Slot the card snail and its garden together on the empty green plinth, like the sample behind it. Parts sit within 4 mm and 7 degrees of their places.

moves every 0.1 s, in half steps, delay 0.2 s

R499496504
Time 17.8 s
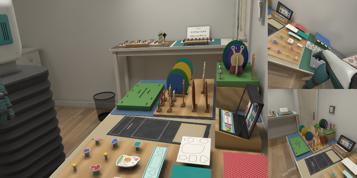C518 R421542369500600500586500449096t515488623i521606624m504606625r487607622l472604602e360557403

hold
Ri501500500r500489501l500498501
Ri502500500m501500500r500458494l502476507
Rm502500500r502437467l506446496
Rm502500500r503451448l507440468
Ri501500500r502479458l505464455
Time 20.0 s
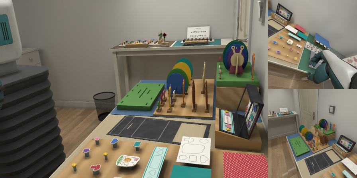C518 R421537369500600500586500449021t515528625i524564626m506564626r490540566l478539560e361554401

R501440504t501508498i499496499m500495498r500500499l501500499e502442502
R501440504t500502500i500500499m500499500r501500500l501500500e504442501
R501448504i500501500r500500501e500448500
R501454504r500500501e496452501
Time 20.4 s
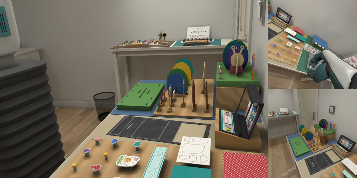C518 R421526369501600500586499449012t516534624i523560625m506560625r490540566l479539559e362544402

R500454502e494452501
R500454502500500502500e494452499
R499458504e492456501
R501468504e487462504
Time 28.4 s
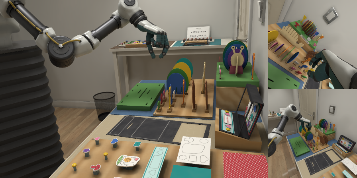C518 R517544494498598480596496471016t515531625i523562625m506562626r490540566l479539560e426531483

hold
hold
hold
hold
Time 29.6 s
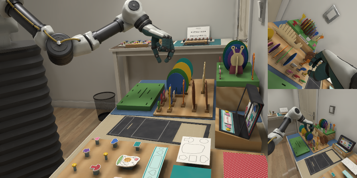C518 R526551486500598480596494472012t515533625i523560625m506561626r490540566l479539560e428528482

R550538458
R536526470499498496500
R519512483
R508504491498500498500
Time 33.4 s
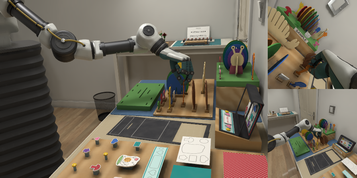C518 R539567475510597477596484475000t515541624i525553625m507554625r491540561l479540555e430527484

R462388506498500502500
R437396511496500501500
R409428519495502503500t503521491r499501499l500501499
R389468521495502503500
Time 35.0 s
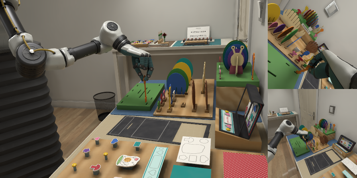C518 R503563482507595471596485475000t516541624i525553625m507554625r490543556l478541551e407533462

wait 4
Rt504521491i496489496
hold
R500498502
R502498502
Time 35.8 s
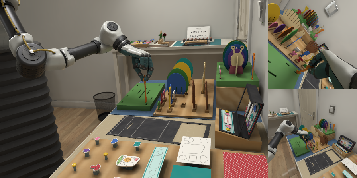C518 R503563482507595471596485475000t516541624i524553625m507553625r490543556l478541551e407533462

hold
hold
hold
R498498502500498500500
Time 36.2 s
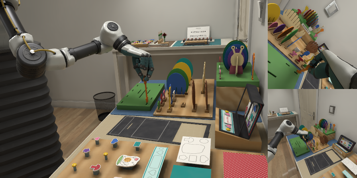C518 R503564482507595471596485474000t516541624i523553626m507553625r490543556l478541551e407534462

R498498502501492504500
R500500500505488509500
R500500500505490507500
R500502500
R500502502
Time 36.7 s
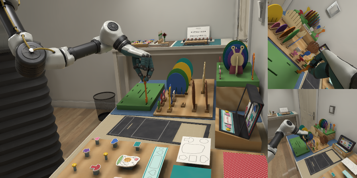C518 R503564482505596473597489479000t516541624i523553626m507553625r490543556l478541551e408531459

R500504502
R500504502
R498504502
R498502498504498499500t502521491i498488495m498491496
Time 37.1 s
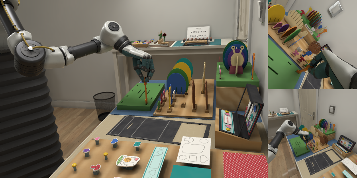C518 R504565482505596473597489480000t516541624i523553626m507553625r490543556l478541551e407531459

R497502495507498497500
R495500491509500497500
R495502493511500498500
R496504497
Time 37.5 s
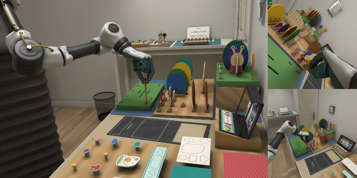C518 R503566481506597476597489481000t516541624i523553626m505553625r490543556l478541551e407528455

R498506502
R499506504
R500508502
R500508502
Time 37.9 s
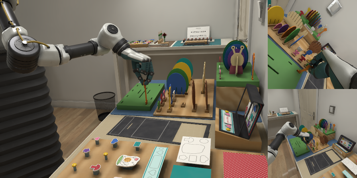C518 R503567480507598480597489480000t516541624i523553626m505553625r490543556l478541551e406526453

R498508500
R500506500
hold
R500500502
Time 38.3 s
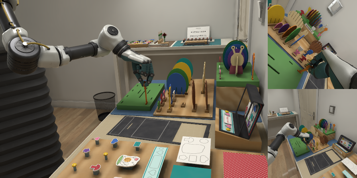C518 R503569480507598480597489480000t516541624i523553626m505553625r490543556l478541551e406527453

R500498502
Rt501521491
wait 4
Rt501514495i498492496m500494497
Rt500503499i500498499m500499499
Rt500499500i500502500m500502500
Rt500497500i500504500m500504500
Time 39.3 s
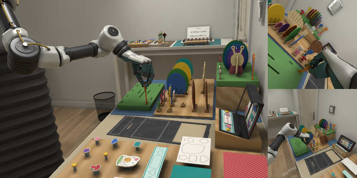C518 R503569480507598480597489480000t515540624i523554625m505553625r490543556l478541551e406527454

Rt500494500i500507500m500506500r500500501l500500501
Rt500493500m501505500r500498504l500499503
Rt500496500i500503500r500499503
Rr500498506l501498505
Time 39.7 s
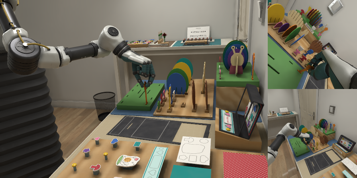C518 R503569480507598480597489480010t515535624i523560626m505559625r490542557l478541552e406528454

R498488502l500500503
R498466502r500500504l500500503
R504440499r500500502l500500502
R518424491500502502500r500500502
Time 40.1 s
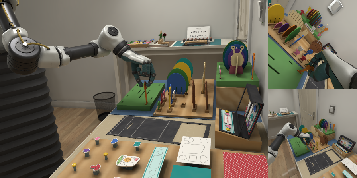C518 R503567480507598480597489480012t515533624i523561625m506560625r490540563l478540557e406526452

R536432478501504506500r500500502l500500501
R562468462500508510500l501500501
R576510450500508512500r500500501
R575536452500508512500
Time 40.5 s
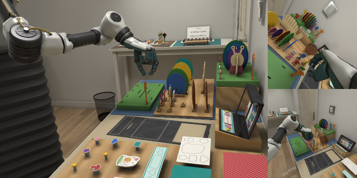C518 R510556475503598480597492478012t515533624i523561625m506560625r490541566l478540559e414517450

R566536461501506508500l500499501
R550528472499506506500
R532518479499504504500
R516508489
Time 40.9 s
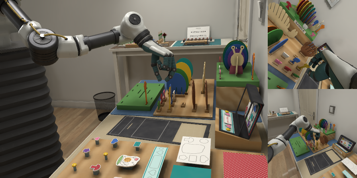C518 R522562467495598481596500473012t515533624i523561625m506560625r490540566l479539560e422523464

R507502495
hold
hold
hold
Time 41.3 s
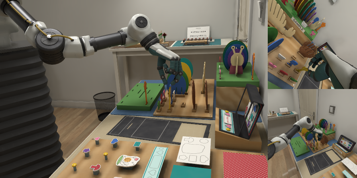C518 R525564465494598481596501472012t515533624i523561625m506560625r490540566l479539560e425524468

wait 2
R496514501500500502500
R496532499
R496542499
R498536500
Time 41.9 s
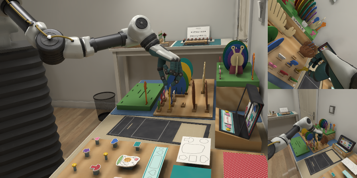C518 R525567466493598481596501472012t515533624i523561625m506560625r490540566l479539560e424525469

R498520502
hold
hold
hold
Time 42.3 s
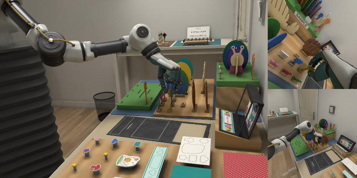C518 R525572465493598481596501472012t515533624i523561625m506560625r490540566l479539560e424526471

hold
hold
R496496499
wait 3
Rt500504500i500495500m501496500
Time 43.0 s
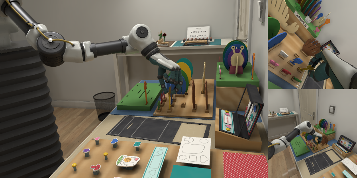C518 R525572465493598481596501472012t515533624i523561625m506560625r490540566l479539560e424526470

hold
Rt500504500i500495500m500495500
Rt500504500i500494500m500495500
Rt500504500i500495500m500495500
Rt500504500i500496499m500496500
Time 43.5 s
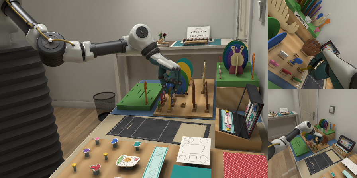C518 R525572465493598481596501472002t515538624i523555626m506554625r490540566l479539560e424526470

Rt501508497i499496498m499497498r500500499l500501499
R498496502t502516493i498493497m499494496r500500497l501500498
Rt503523490i497490496m499491494l501500497
Rt502521491r500500497l501500497
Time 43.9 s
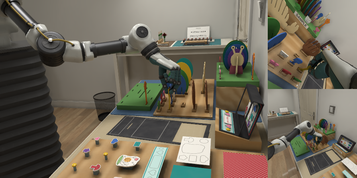C518 R525572465493598481596501472000t515539624i523553625m506552625r490540565l479539559e424526470

Ri498488495m499490495r500500497
Rr500500497l500500498
Rr500500497l500500498
hold
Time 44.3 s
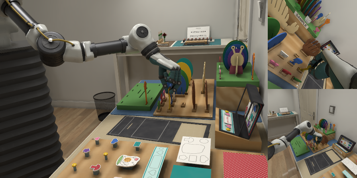C518 R525572465493598481596501472000t515540624i524552625m506552625r491540561l479539555e424526470

R498482502r500500497l500501498
R498456502
R498422502
R495396503r499501499l500501498
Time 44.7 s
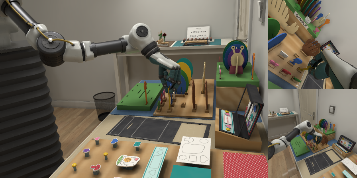C518 R525570465493598481596501472000t515540624i525552625m505552625r491540558l479540553e424526469

R494394521
R495408552498500498500
R493442586r500501499l500501499
R493480608496500497500
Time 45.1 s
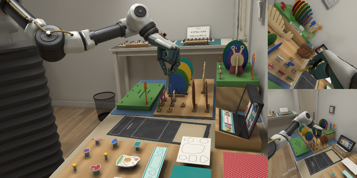C518 R524551469494598480596500472000t515540624i525552625m505552625r490541557l478541551e427521466

R491506620496500499500
R491518622494500497500t503521491r500502499
R491518620494500497500
R489520618
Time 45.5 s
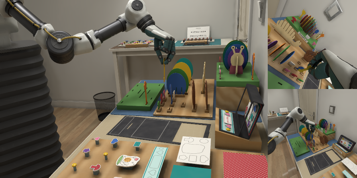C518 R523550491495597478596498472000t515540624i525552625m505552625r490542556l478542551e429529486

R489518618496500497500
R489518618496500497500
R489518620495500495500
R491518618
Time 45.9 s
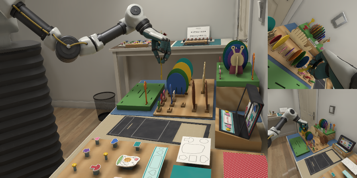C518 R522555513497597475596496472000t515540624i525552625m505552625r490543556l478542550e427533508

R491524608496500497500
R492534590498500498500
R491542561498500498500
R495542530
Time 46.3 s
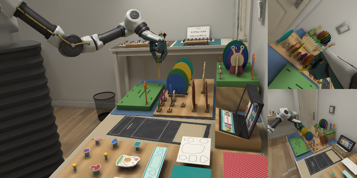C518 R521560534499596473596494472000t515540624i525552625m505552625r490543556l478542550e425531526

R497534506
R498520498
hold
hold
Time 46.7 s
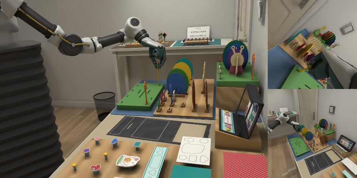C518 R521567538499596472596493472000t515540624i525552625m505552625r490543556l478542550e424532528

hold
Ri496488495
hold
hold
hold
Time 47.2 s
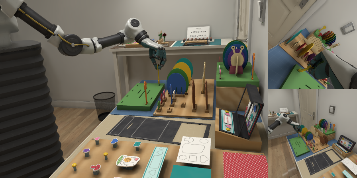C518 R521567538499596473596493472000t515540624i524552625m505552625r490543556l478542550e424532528

hold
R498498502
R498500502500502500500
R500500502
R498500502
R498502502
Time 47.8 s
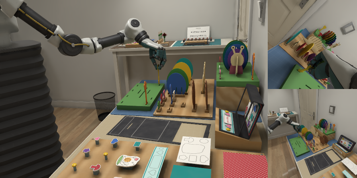C518 R521568538499596473596493472000t515540624i524552625m505552625r490543556l478542550e424531528

R496504501
R496502499
R495500495504500499500
R495500493509500497500
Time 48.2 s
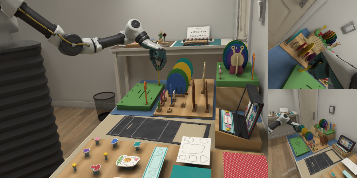C518 R521569538499596473596493471000t515540624i524552625m505552625r490543556l478542550e424531529

R495502491511500496500
R495504495509500497500
R496508497
R498496502500500500500
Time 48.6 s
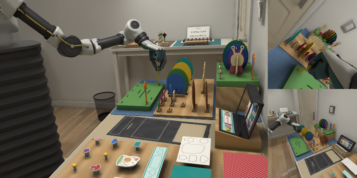C518 R521569537501597478595492471000t515540624i524551625m505552625r490543556l478542550e423533526

hold
hold
hold
hold
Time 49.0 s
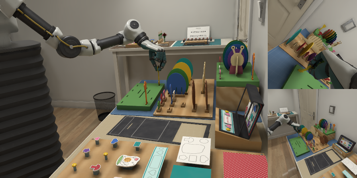C518 R521569537501598478595493471000t515540624i524551625m505552625r490543556l478542550e423533526

hold
R496498499502500500500t503524489i496486493m500488493
Rt504527487i496485492
hold
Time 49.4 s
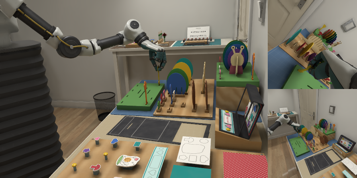C518 R521569537501598478595493471000t515540624i524551625m506552625r490543556l478542550e423533526

Rm496489494
Ri493486493
Rm497487493
Rt506528486m499485491
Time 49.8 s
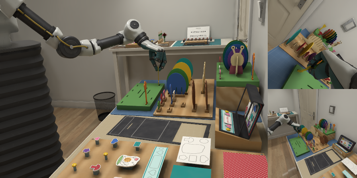C518 R521569537501598479595493471000t514540624i526549624m507553625r490543556l478542550e423533525

R498496502496500499500
R499496508490502500500t506527487i495487494m497487493
R500496510488502500500
Rt506528487i494486493m498486492
